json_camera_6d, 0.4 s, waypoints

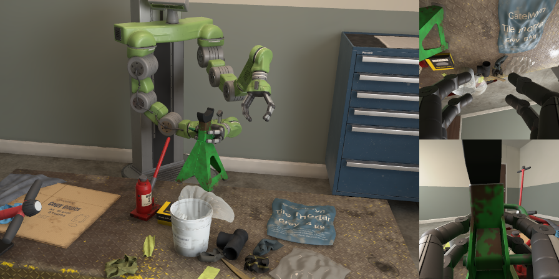R -25 -18 1936, -50 15 -85, -86 -21 46, 29, tips 17 -23 146, 18 22 145, -18 23 145, -18 -22 146. L 188 -87 1866, -7 98 -16, 94 1 -34, 52, tips 19 34 146, 18 -34 146, -18 -33 146, -18 34 146. Camera 1008, 2 -92 -38
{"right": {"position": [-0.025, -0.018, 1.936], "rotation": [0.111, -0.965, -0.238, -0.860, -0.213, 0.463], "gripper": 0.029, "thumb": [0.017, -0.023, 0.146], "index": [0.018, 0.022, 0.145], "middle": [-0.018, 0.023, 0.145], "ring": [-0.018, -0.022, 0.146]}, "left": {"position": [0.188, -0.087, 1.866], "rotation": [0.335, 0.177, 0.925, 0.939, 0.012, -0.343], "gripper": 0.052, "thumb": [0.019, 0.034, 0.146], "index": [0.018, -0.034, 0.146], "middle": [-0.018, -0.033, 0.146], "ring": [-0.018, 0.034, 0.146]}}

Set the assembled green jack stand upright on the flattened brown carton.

{"right": {"position": [-0.151, -0.077, 2.017], "rotation": [0.136, -0.959, -0.250, -0.762, -0.263, 0.592], "gripper": 0.015, "thumb": [0.018, 0.005, 0.133], "index": [0.018, -0.015, 0.126], "middle": [-0.018, -0.014, 0.127], "ring": [-0.018, 0.014, 0.127]}, "left": {"position": [0.188, -0.089, 1.866], "rotation": [0.336, 0.178, 0.925, 0.939, 0.010, -0.343], "gripper": 0.053, "thumb": [0.019, 0.034, 0.146], "index": [0.018, -0.034, 0.146], "middle": [-0.018, -0.033, 0.146], "ring": [-0.018, 0.034, 0.146]}}
